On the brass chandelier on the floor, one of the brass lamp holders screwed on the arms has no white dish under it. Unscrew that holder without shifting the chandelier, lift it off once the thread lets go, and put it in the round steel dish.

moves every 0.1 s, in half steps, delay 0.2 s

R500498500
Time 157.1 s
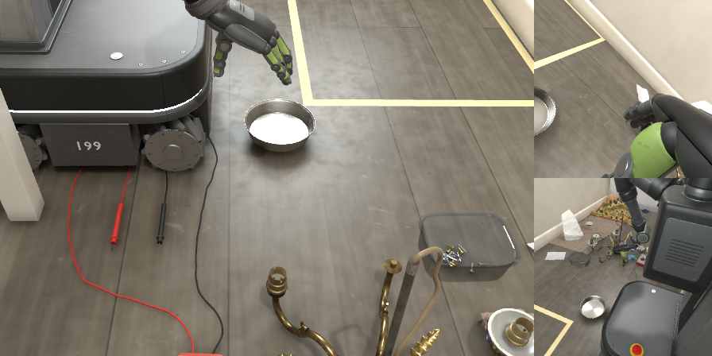C546 R496618425500600500600500504084t516498613i525600610m507602614r489602610l471598591e496503437

hold
Rr499492502l500498501
Rr498467499l501481506
Ri501500500r499447479l502457498
Rr500455457l503450477
Rr501479457l503467463
Rr501497473l501489469
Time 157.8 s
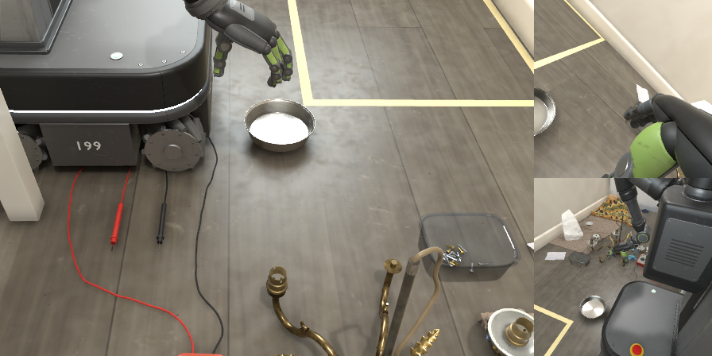C546 R496618425500600500600500504084t516498613i526600610m507602614r487557601l472565595e496503437

Rl500500485
hold
R500502492500504500500t500506500i500495502m500494500r500500499
R502504476500512500500t500512500i500490503m500488500
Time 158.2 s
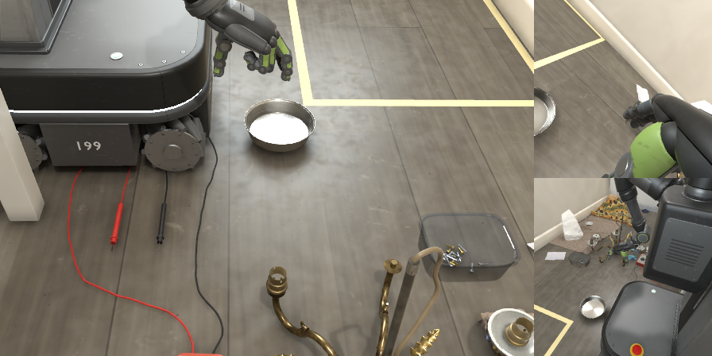C546 R496618425500600500600500504084t516498613i526600610m507602614r488546565l474544559e496503437

R503508458500524500500t500511500i500490503m500488500
R503512441500532500500t500511500i500490502m500488500
R505514431500536500500t500503500i500499500m500498500
R506514429499536499500t501515499i499494501m500493500r500500498l500500498
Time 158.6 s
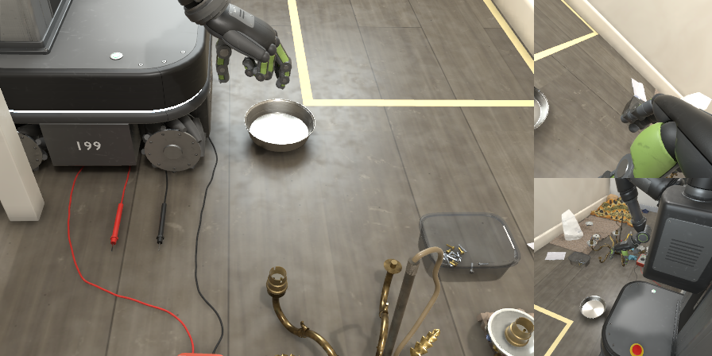C546 R497620419500600500600500492066t516509614i526591612m507590614r488546564l474544558e496505432

R505512428497536500500t500502500i500499500m500497500r500500499l501500500
R506512429499536501500t500502500
R505512431500536500500t500503499i500498500m500497499l500500501
R505514431499538499500t500499500m501500500r500500501
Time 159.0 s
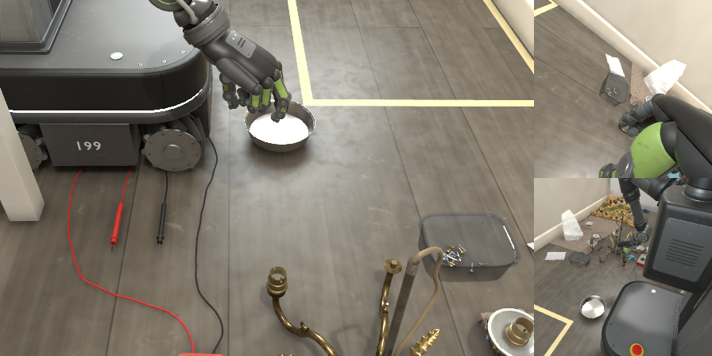C546 R498623404500600500594500467051t517517613i526585613m506584614r488546563l474544558e495507425

R505514431499538499500i500501500m500501500
R505512428499536501500
R505512428499536501500
R505512431500536500500
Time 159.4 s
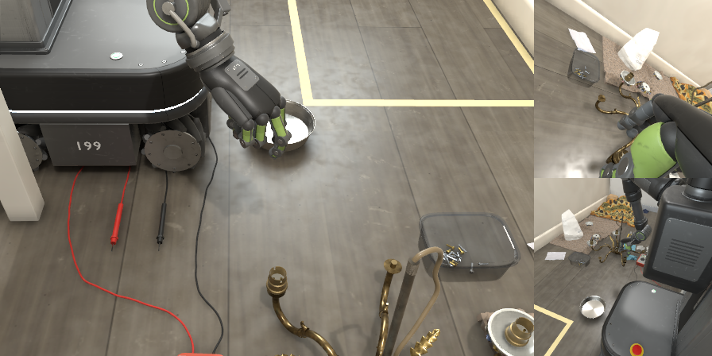C546 R499626389500600500582500443050t516517613i525582614m507584614r488546564l474544558e493509418

R506512432499536499500
R505512431497536500500
R505514431499536501500
R505512431500536500500
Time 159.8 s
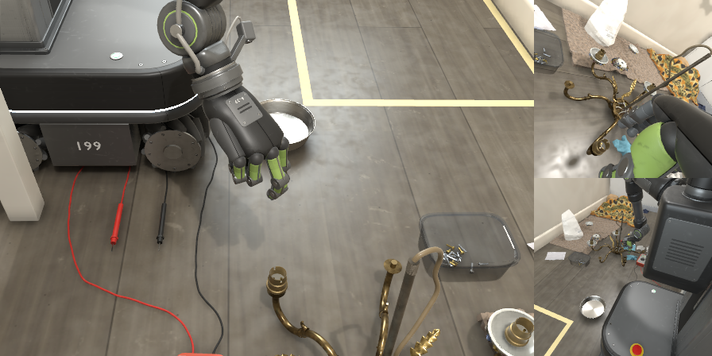C546 R500629374500600500565500424052t516516613i526584614m506584614r488546564l474544558e492512414

R505510439499532499500
R505508451497526500500
R503504469499516501500
R502500487500508500500
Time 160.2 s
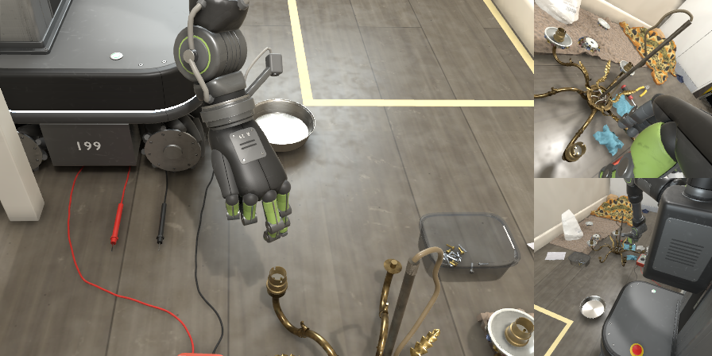C546 R501632360500600500544500410052t516516613i526584614m506584614r488546564l474544558e491516411

hold
hold
hold
hold
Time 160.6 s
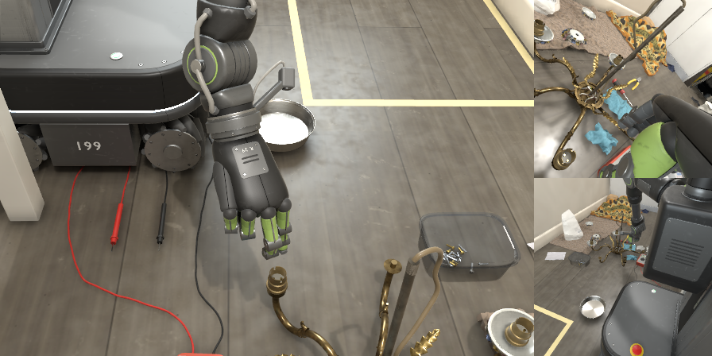C546 R501633358500600501539500408052t516516613i526584614m506584614r488546564l474544558e491517410

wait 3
R500508500e504514504
R500526500e504530504
R499542501e501546501
R499548501e499550499
R500546500e499548499
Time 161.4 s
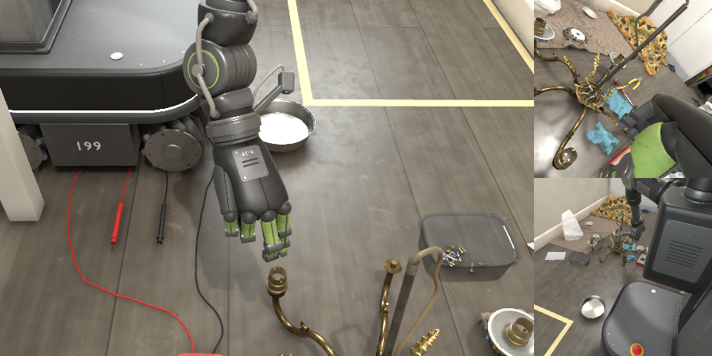C546 R501637358500600500539500408052t516516613i526584614m506584614r488546564l474544558e492522411

R500548500e500550500
R500542500e500546500
R500530500e499534501
R500512500e499516501
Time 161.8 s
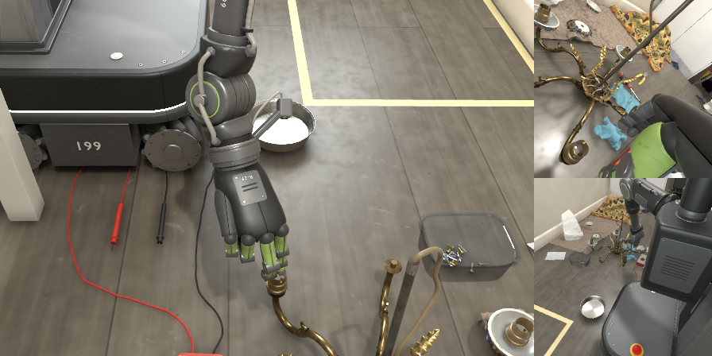C546 R501647358500600500539500408052t516516613i526584614m506584614r488546564l474544558e492533411

Re499504499
hold
hold
hold
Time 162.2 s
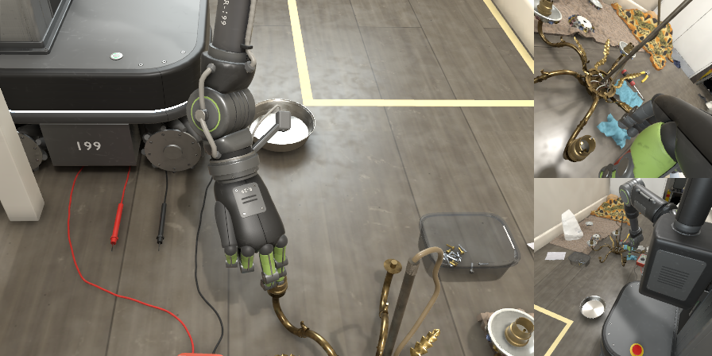C546 R501650358500600500539500408052t516516613i526584614m506584614r488546564l474544558e491534411

hold
R508502503515514510500
R517508503532532519500
R521512502544556519500
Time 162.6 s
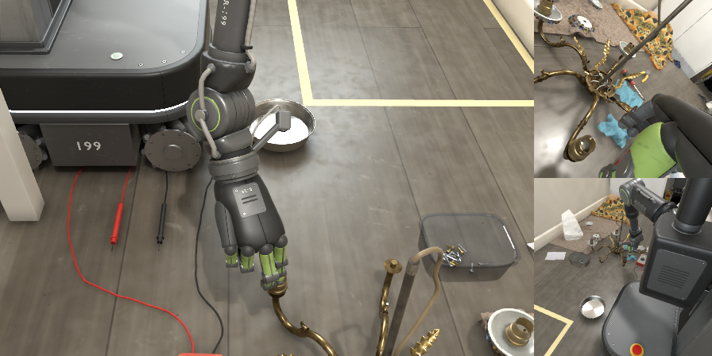C546 R501650358498600504536505407052t516516613i526584614m506584614r488546564l474544558e491534411

R517514500547578513500
R514518503549594505500
R510518504545600498500
R504518504530606493500
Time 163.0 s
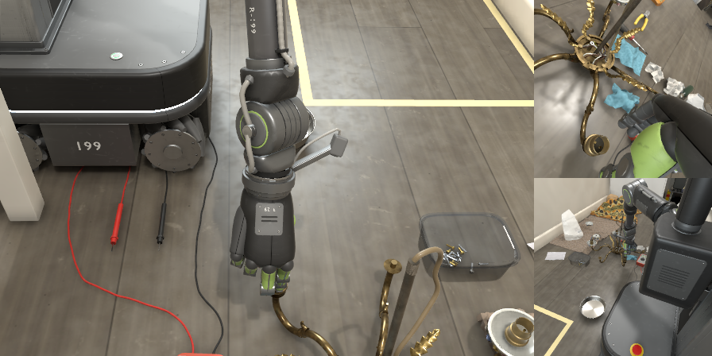C546 R505654359501592538485538409052t516516613i526584614m506585614r488546564l474544558e489538406

R499516504511608494500
R494516506501610499500
R494516506500612500500
R496518507500610500500
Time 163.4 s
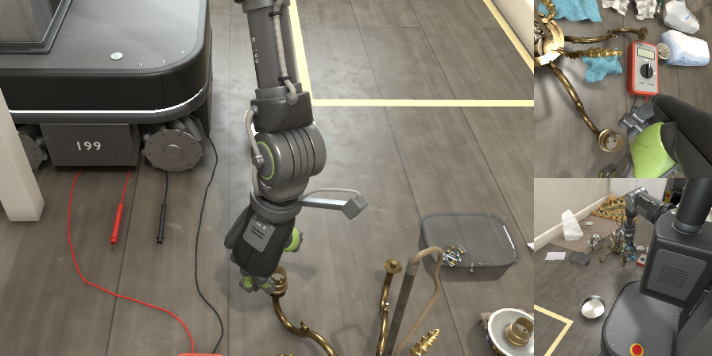C546 R507657360536586535429550450052t516516613i526584614m506585614r488546564l474544558e488545405

R497518506500610500500
R499516507500610500500
R501516507500608500500
R500514506500592500500
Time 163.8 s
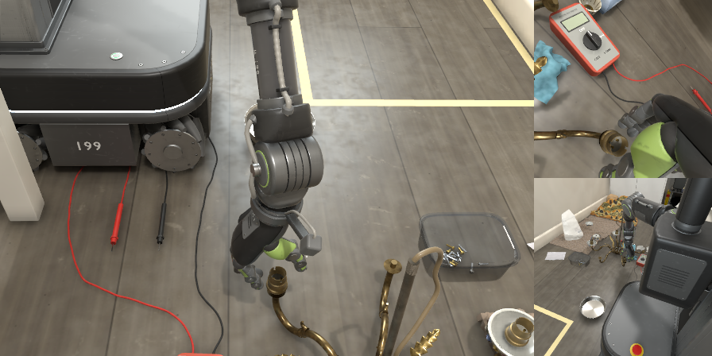C546 R507661360551586499415550516052t516516613i526584614m506585614r488546564l474544558e489550407

R500512503500568500500
R501506501500538500500
hold
hold
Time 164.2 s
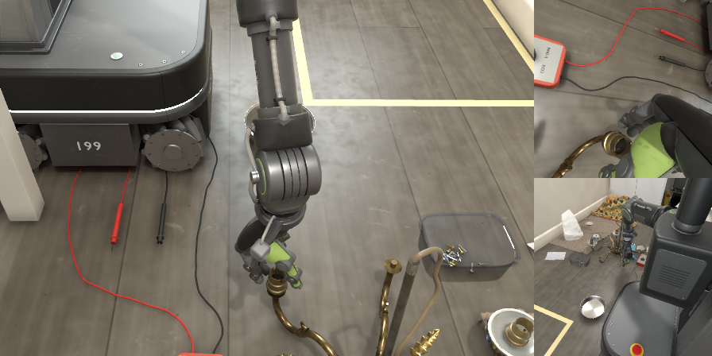C546 R507664360543586474434550556052t516516613i526584614m506585614r488546564l474544558e489553407

hold
R499500501499502499500t500506500i500494500m500494500
R497500503t500512500i500489500m500489500
R497500503500502500500t500512500i500490500m500488500
Rt500510500i500493500m500493500
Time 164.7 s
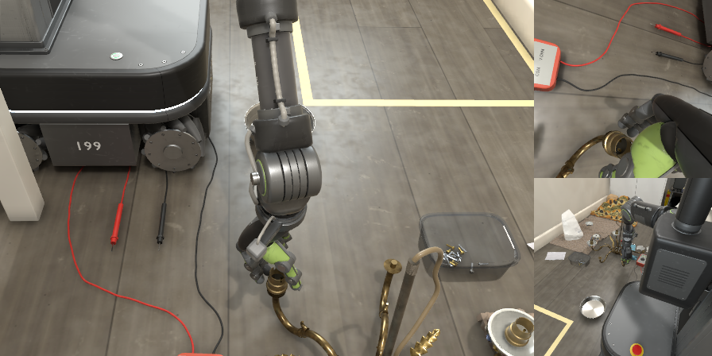C546 R507664360543586473435550557047t516518614i525580614m506582614r488546564l474544558e489553407

R500498500t500503500i500495500m500495500
Rt500504498i500502500m500498499l500500499
Rt502516495i499497500m500493498r500500498l500500498
Rt503526490i499492499m500489496l501500498
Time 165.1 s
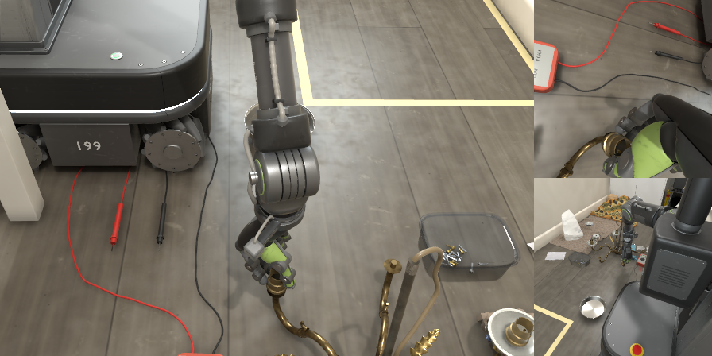C546 R506664361543586473435550557030t516526613i526574614m506572614r488546564l474544558e489553407

Rt502523492m500490497r500500497l501500498
Rt502518494i499493499m500492497l501500498
R497498500499492499500t502520493i499492499m500490497r500500498
R497498500499482499500t503523491i499491499m500489496r500500498l500500498
R497498500499472499500t503524490i499490499m500488496r500500498l500500498
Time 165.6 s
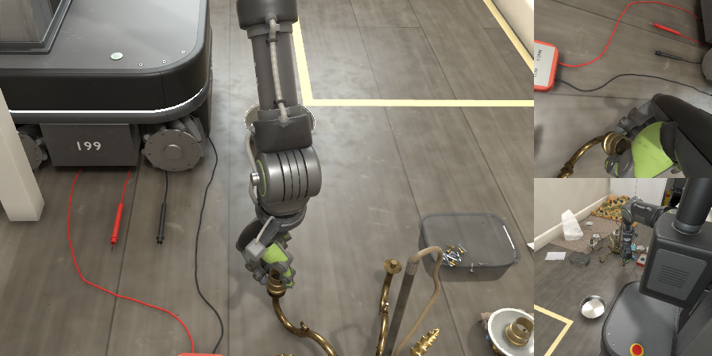C546 R507664361543587474435550557028t516529613i526574614m506572614r488546561l475544555e489554407

R499498499499462499500t503526490i499487498m500486496r500500498
R497498497499446499500r500500498l500500498
R499496496499428499500
R500496494499410499500t500524490r500500498
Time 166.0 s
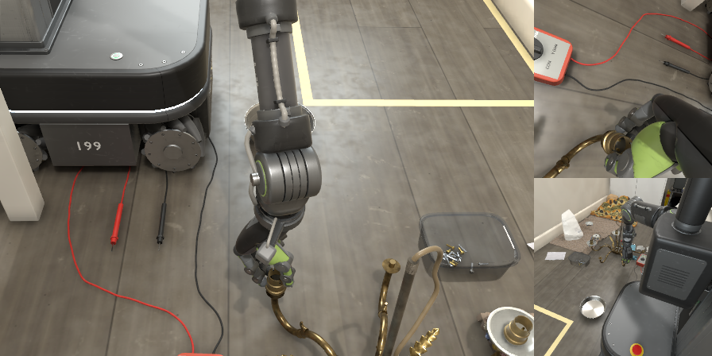C546 R506665361547587484423549541026t518530612i526574614m507570614r488546558l475544553e489553407

R501498493499396499500
R504498493497390497500
R507498493499388496500
R509498494500388497500
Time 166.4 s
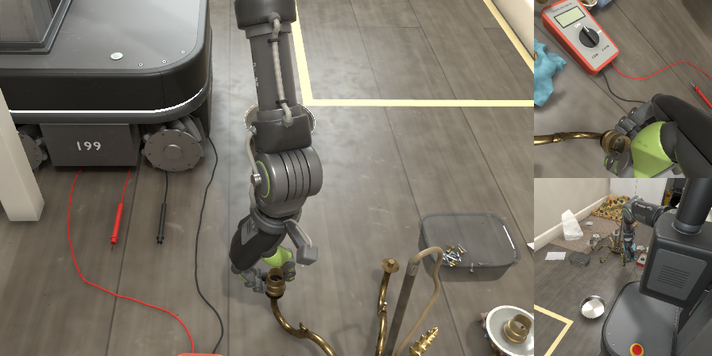C546 R506664360546587517414548485026t517530612i526574614m507571614r488546557l475544552e488553406

R509498494500388497500
R510498496501390496500
R509498497501390496500
R510498499503388497500
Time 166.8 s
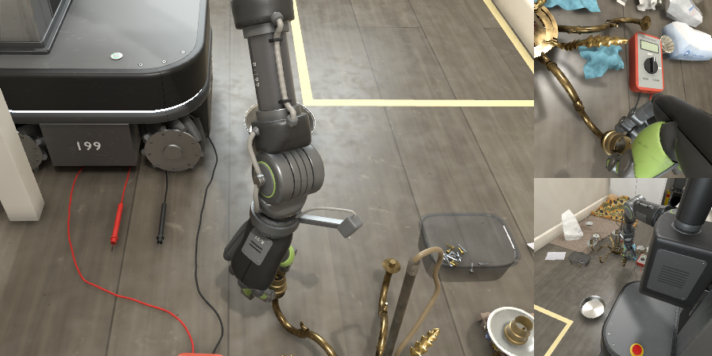C546 R506664360519587545451548427026t515530612i526574614m507571614r488546556l475544552e487551403

R508498500501390499500t504524490r500501499l500501499
R508498503501390499500
R507498504503390500500
R506498506504390501500
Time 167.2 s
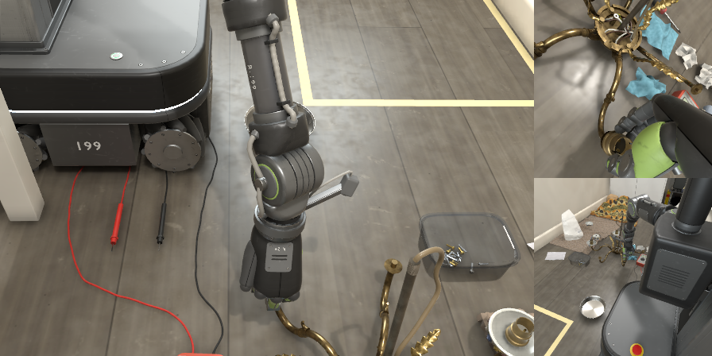C546 R507664360481587545518548414026t515530612i526573614m507570614r488547556l475545551e483550399

R504498507504390501500
R501498507501388501500
R497498508501388501500
R496498510503388503500t504524491r500501499l500501500
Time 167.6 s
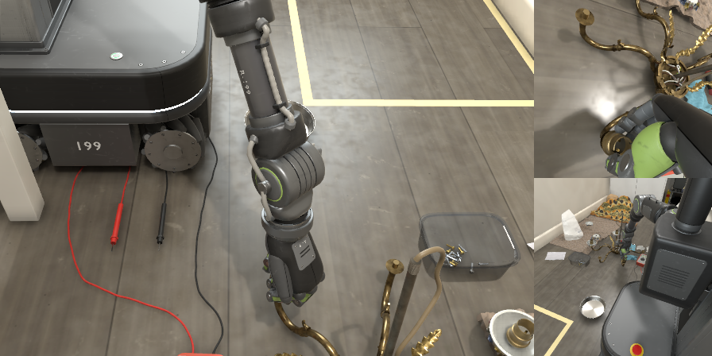C546 R508664360454587518574549453026t516530612i526573614m507570614r488547556l475545551e477549394

R496498510501388504500
R493498510501390504500
R490498510501390504500
R489498508500390506500
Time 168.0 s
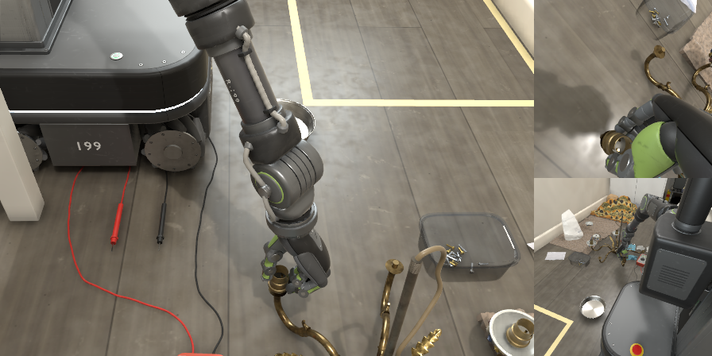C546 R508664360455587478585549521026t516530612i526574614m507571614r488548555l474546551e470551389

R487498507500388506500
R487498507500388506500
R486498506499390504500
R487500504499390504500
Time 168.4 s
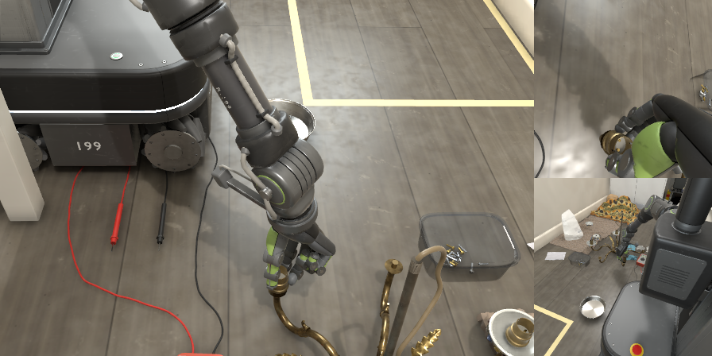C546 R508664360484586452544550575026t516530612i526574614m507571614r488548555l474546551e466552387

R487500501499392504500
R490498501497408503500
R492498500497428503500
R494498503499458501500
